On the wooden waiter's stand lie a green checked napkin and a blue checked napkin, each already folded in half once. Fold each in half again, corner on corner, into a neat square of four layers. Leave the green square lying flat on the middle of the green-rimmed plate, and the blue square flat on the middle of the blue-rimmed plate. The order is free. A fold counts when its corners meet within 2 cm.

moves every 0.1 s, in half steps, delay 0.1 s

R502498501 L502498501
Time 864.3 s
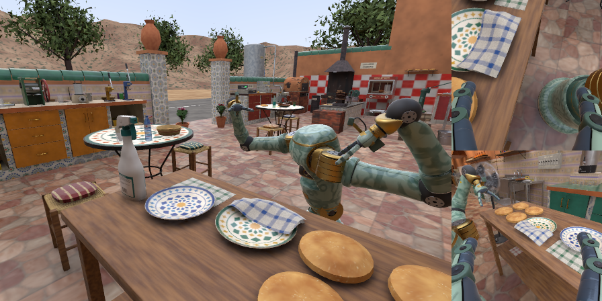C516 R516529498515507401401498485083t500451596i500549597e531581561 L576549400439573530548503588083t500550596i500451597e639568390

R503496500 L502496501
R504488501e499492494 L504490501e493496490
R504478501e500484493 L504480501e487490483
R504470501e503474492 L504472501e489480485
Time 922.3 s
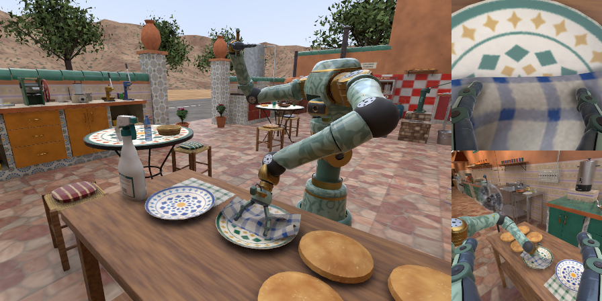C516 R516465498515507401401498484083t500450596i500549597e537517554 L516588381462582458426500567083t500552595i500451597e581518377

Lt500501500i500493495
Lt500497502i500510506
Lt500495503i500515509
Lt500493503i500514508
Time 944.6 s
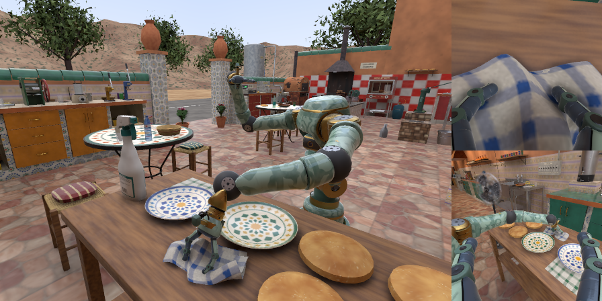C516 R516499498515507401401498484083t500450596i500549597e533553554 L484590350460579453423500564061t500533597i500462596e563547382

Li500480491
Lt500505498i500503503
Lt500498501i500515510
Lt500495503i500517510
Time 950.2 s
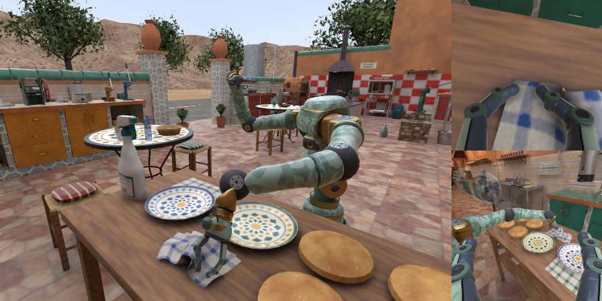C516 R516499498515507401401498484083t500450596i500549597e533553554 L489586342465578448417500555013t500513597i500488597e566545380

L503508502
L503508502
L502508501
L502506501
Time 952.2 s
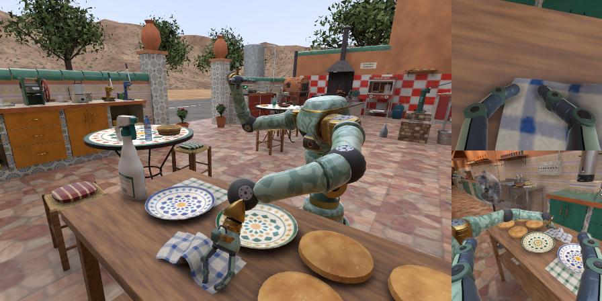C516 R516499498515507401401498484083t500450596i500549597e533553554 L494590338465578448417499555014t500514596i500489596e569546378

L525504479t500497500
L524504480t500497500i500496502
L522504484t500497500i500495502
L518504486
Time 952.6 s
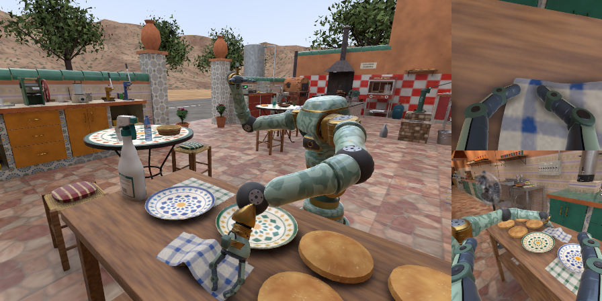C516 R516499498515507401401498484083t500450596i500549597e533553554 L498590334465578448417499555013t500513596i500490596e572545377

L514504490i500495501
L509500494t500497499i500494501
L505494496t500503500i500489501
L500478503t500518500i500475500
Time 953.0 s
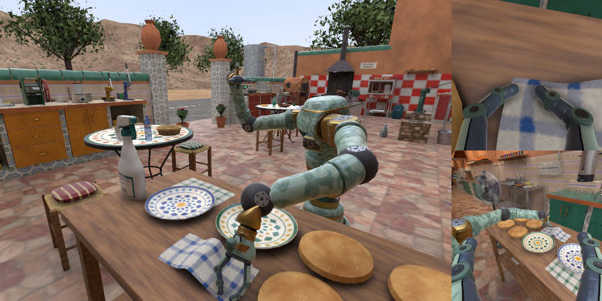C516 R516499498515507401401498484083t500450596i500549597e533553554 L500590332465578448417499555013t500511596i500487597e574545376

L497462508t500521500i500476498
L493454513i500487499
L492452519i500497499
L488464531501504498500t500502500i500502500
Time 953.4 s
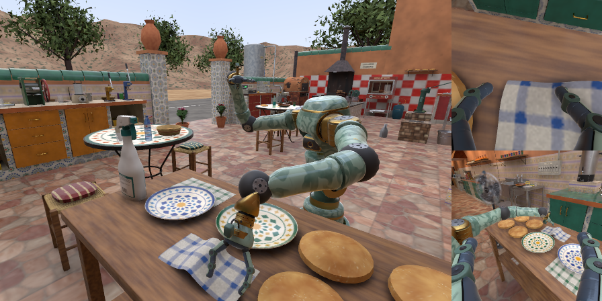C516 R516499498515507401401498484083t500450596i500549597e533553554 L499582334465578448417500555055t500531596i500466596e574543376

L485476541504506498500
L486482547504504498500i500502500
L487484549504504498500
L486486547505506496500
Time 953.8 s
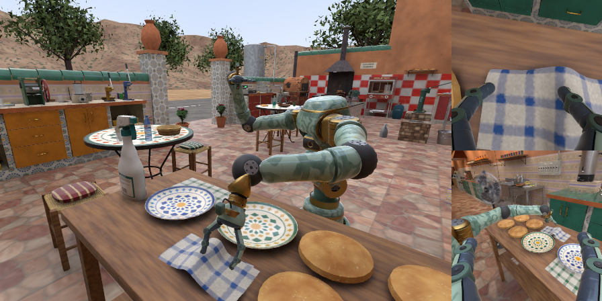C516 R516499498515507401401498484083t500450596i500549597e533553554 L495577342465580451418500558054t500532596i500468596e573542376

L489488543
L490490535502504497500
L495492524
L498494513
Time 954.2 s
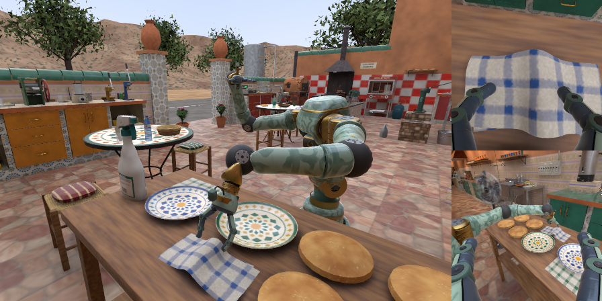C516 R516499498515507401401498484083t500450596i500549597e533553554 L492575350465582454421500561053t500532596i500468596e571541377

hold
hold
hold
L497506500t500489500i500511500
L493514500499500502500
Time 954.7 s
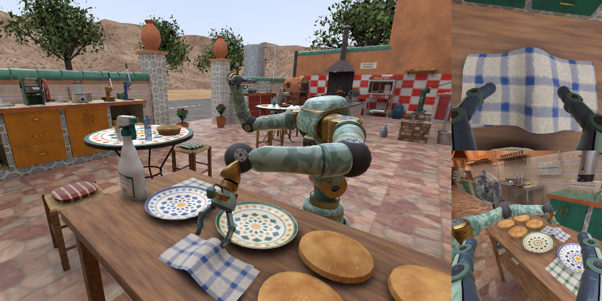C516 R516499498515507401401498484083t500450596i500549597e533553554 L492575351465582454421500561053t500532596i500468596e570541377

L492516501t500501500i500503500
L493516500499498502500t500495499i500511498
L493516500t500497500i500504500
L494518501t500489498i500511498
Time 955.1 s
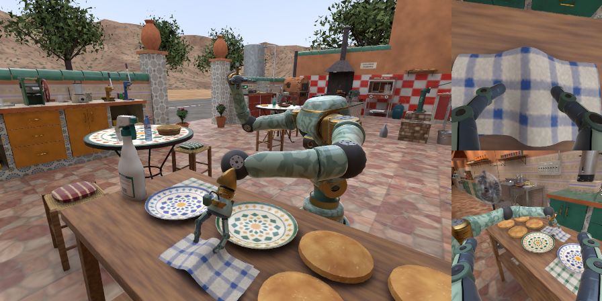C516 R516499498515507401401498484083t500450596i500549597e533553554 L490579351465581454420500560034t500525596i500479596e568542378

L499518502499500502500t500498500i500498501
L502516501i500497501
L502514501t500503501
L500512503
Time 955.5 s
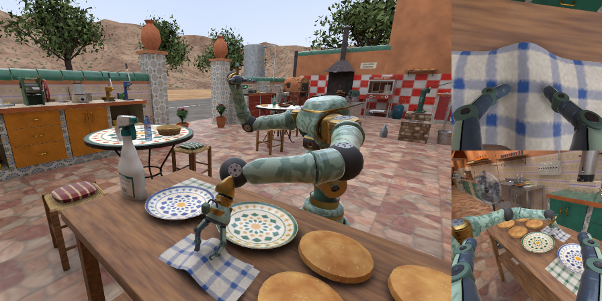C516 R516499498515507401401498484083t500450596i500549597e533553554 L489583351465581453420500560029t500520596i500481597e568544379

L503510502
L503510502t500495500i500505500
L502508501
L502506501t500495500i500505500
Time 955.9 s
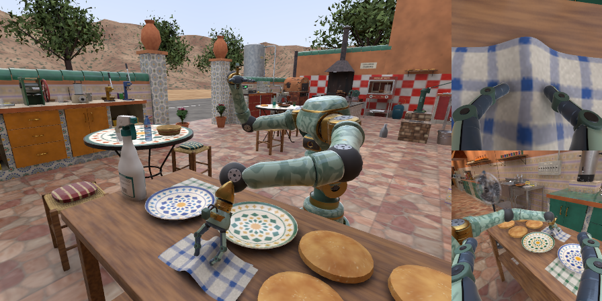C516 R516499498515507401401498484083t500450596i500549597e533553554 L489586351464581453420500560027t500519596i500481597e567545379

L503506502t500495500i500505500
L503506502t500495500i500505500
L502504501t500495500i500505500
L502502501t500495500i500505500
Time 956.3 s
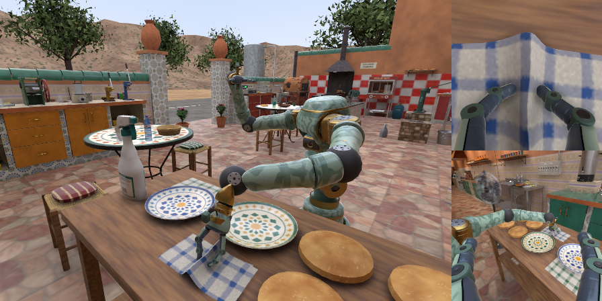C516 R516499498515507401401498484083t500450596i500549597e533553554 L489588351464581453420499560015t500513596i500487597e567546379

L503502502t500495500i500506500
L503502502501500498500t500495500i500506500
Lt500494500i500506500
L502502501500500500500t500494499i500507499
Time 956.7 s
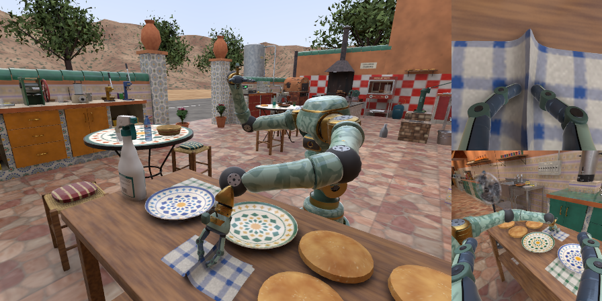C516 R516499498515507401401498484083t500450596i500549597e533553554 L489589351465581454420500560007t500509597i500491598e567546379

Lt500493499i500508499e495494504
Lt500497499i500505499
Lt500492496i500511495
Lt500486493i500519490
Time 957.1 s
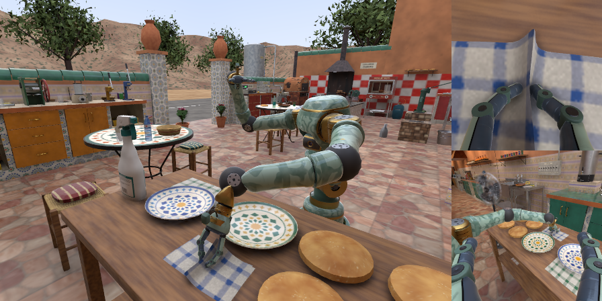C516 R516499498515507401401498484083t500450596i500549597e533553554 L489589351465581453420500560005t500507598i500492598e567545379

Lt500483491i500522487
Lt500485492
hold
L502500501
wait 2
L504480505499500502500
L507456510
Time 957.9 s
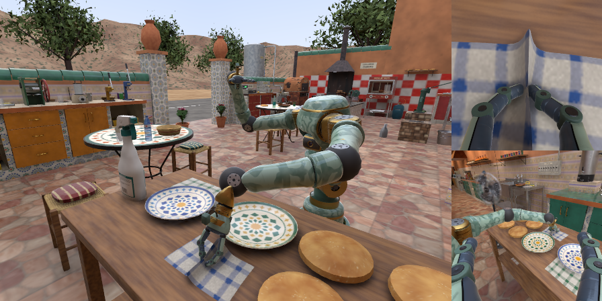C516 R516499498515507401401498484083t500450596i500549597e533553554 L489589351465581453420500560001t500505597i500494597e567545379

L507430517
L502414528502502501500
L489416543507508505500
L475428559507512507500
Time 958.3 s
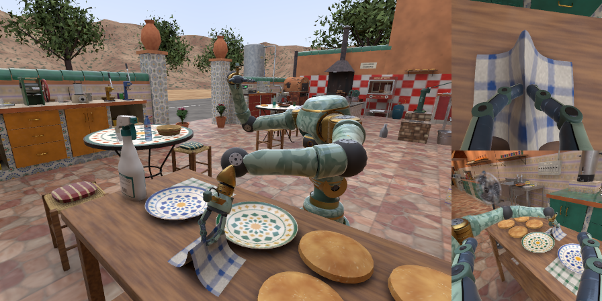C516 R516499498515507401401498484083t500450596i500549597e533553554 L490576354464581454420499560000t500505597i500494597e569541378

L467436567509512509500
L463444572509512509500
L460464577509512509500
L455484583509512509500
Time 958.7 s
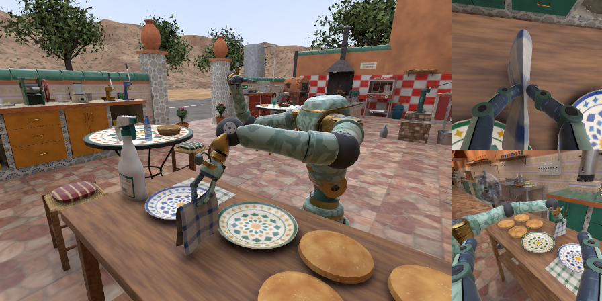C516 R516499498515507401401498484083t500450596i500549597e533553554 L482562368455581463426490567000t500505597i500494597e564537380

L454494585509510509500
L455498586507510507500
L454500588507510507500
L453500587509510509500
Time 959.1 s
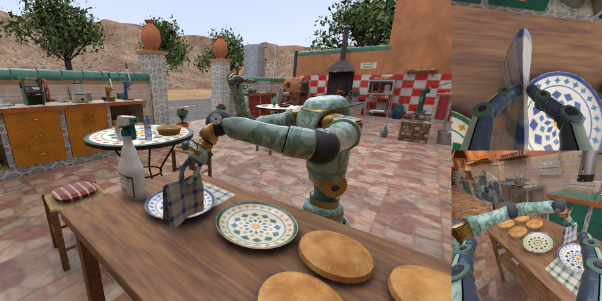C516 R516499498515507401401498484083t500450596i500549597e533553554 L472560386448580471433482572000t500505597i500494597e556537386

L454500585509510509500
L454500585507512507500
L457500585507512507500
L458498583507510507500
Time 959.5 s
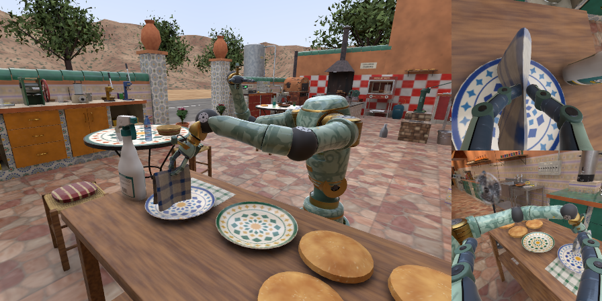C516 R516499498515507401401498484083t500450596i500549597e533553554 L461560405441579481440474576000t500505597i500494597e546537395

L463498572507508507500
L470498559505508506500
L478500541505506503500
L487500528
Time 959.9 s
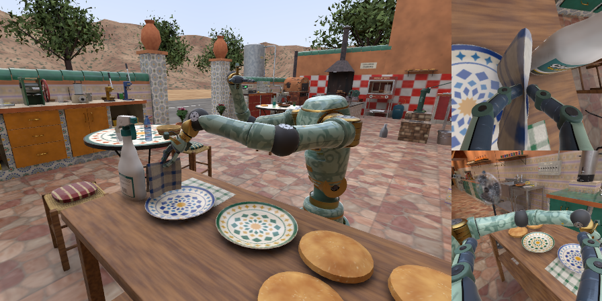C516 R516499498515507401401498484083t500450596i500549597e533553554 L452560421436576489447467578000t500505597i500494597e539538406

L495498514502502501500
hold
hold
hold
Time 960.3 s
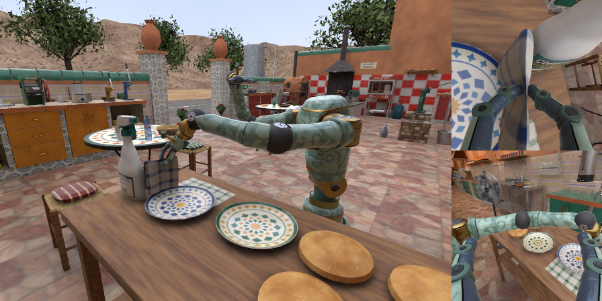C516 R516499498515507401401498484083t500450596i500549597e533553554 L449560425436576491449466579000t500505597i500494597e537538409

hold
hold
L507498497
hold
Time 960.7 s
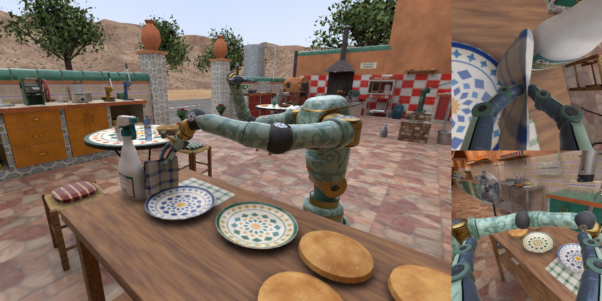C516 R516499498515507401401498484083t500450596i500549597e533553554 L449560425436576491449466579000t500505597i500494597e537538409

L504498498
hold
hold
hold
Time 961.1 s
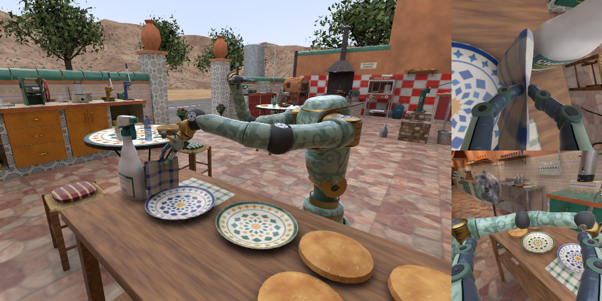C516 R516499498515507401401498484083t500450596i500549597e533553554 L449560425436576491449466579000t500505597i500494597e537538409

hold
hold
hold
hold
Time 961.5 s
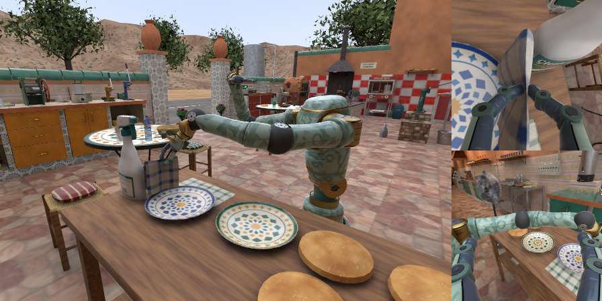C516 R516499498515507401401498484083t500450596i500549597e533553554 L449560425436576491449466579000t500505597i500494597e537538409

hold
hold
hold
hold
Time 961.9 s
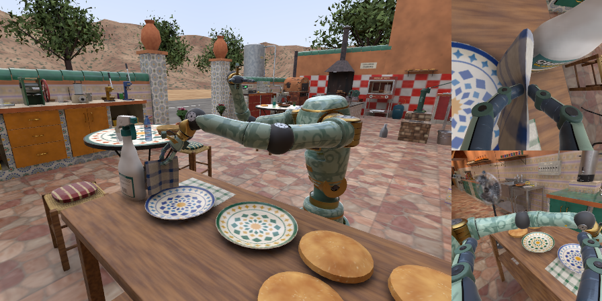C516 R516499498515507401401498484083t500450596i500549597e533553554 L449560425436576491449466579000t500505597i500494597e537538409

L515508493
L528516485
L534520477503498502500e524512460
L533520472507498505500e529510457
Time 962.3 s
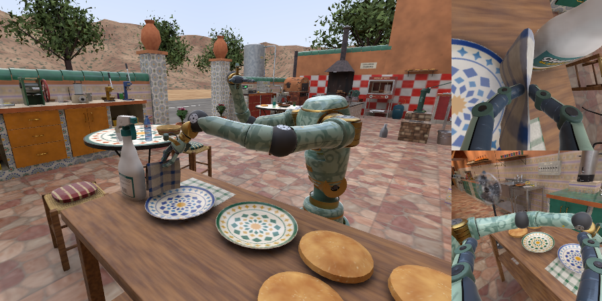C516 R516499498515507401401498484083t500450596i500549597e533553554 L452562423435576491449466579000t500505597i500494597e539539405

L529520467511500508500
L528520464517500510500
L527522463519500511500
L524524466520500514500
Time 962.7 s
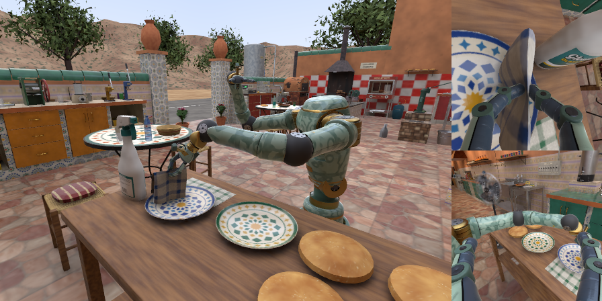C516 R516499498515507401401498484083t500450596i500549597e533553554 L458567416431573497450457575000t500505597i500494597e547542395

L523526467521502515500
L523528467524502515500
L524530470522500514500
L523532472520500514500
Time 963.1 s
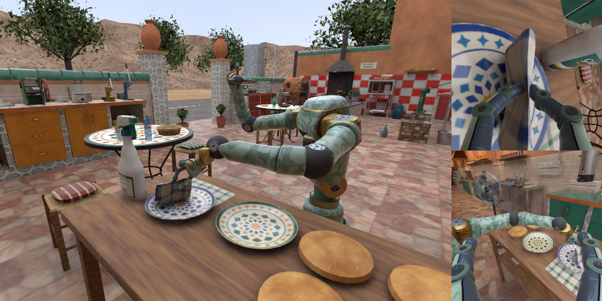C516 R516499498515507401401498484083t500450596i500549597e533553554 L463573409424565508456440567000t500505597i500494597e556548386

L521534474520500514500
L517534476519500511500
L513530482514500508500
L510522490508500506500
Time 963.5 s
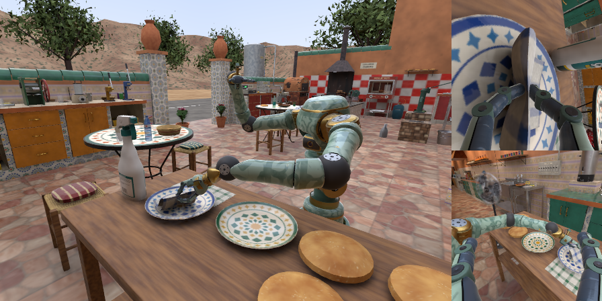C516 R516499498515507401401498484083t500450596i500549597e533553554 L467580403418555517463427557000t500505597i500494597e564552382

L507512497
L504502501502500501500
hold
hold
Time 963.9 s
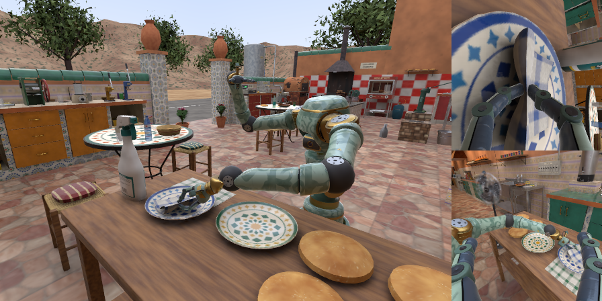C516 R516499498515507401401498484083t500450596i500549597e533553554 L468584401417552519465424554000t500505597i500494597e566553381

L502498501
Li500520489
L502496501t500494496i500511494
L503494502t500510500i500493499
L504492501t500521500i500481500
L504490498t500522500i500479500
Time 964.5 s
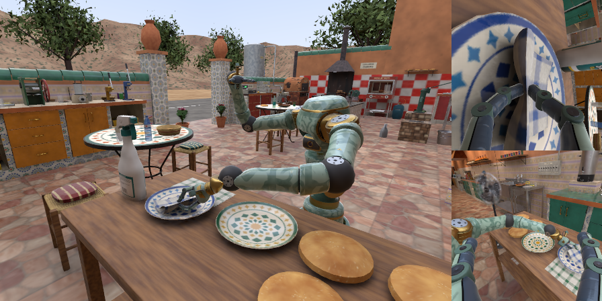C516 R516499498515507401401498484083t500450596i500549597e533553554 L468583401417552519465423554004t500507596i500493597e566553381

L505490496i500483500
L507492497t500506499i500492499
L507494497i500497500
L509494494
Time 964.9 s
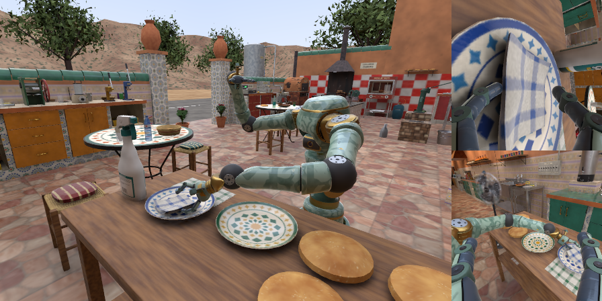C516 R516499498515507401401498484083t500450596i500549597e533553554 L468582401417552519465423554044t500528596i500473597e566553381

L522488486
L536478481497500498500
L542464479489500495500
L540450482483500490500t500506501i500494500
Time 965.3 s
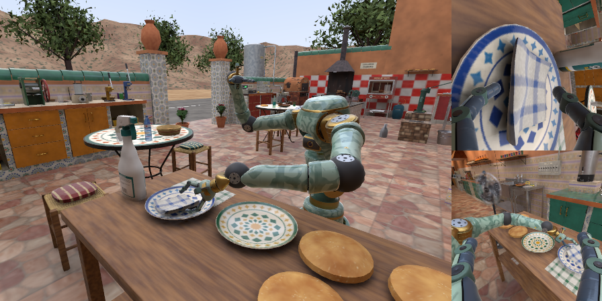C516 R516499498515507401401498484083t500450596i500549597e533553554 L473579398417553519464424554045t500528596i500472597e571551378

L531442491476500485500t500517501i500482500
L520440502473500483500t500520500i500479499
L510444510473500483500i500484499
L505450513474500481500t500507499
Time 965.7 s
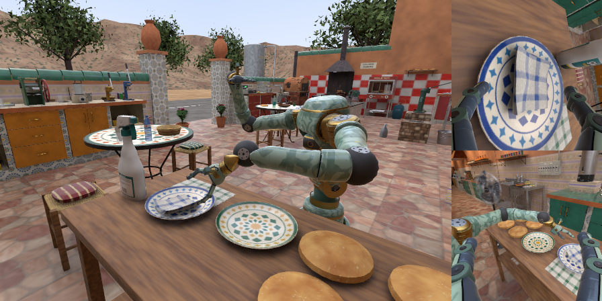C516 R516499498515507401401498484083t500450596i500549597e533553554 L479568395423563509457438566073t500542597i500458598e574545376

L505462511480500486500
L504474508486500492500t500501500
L502486504
L502494501498500499500
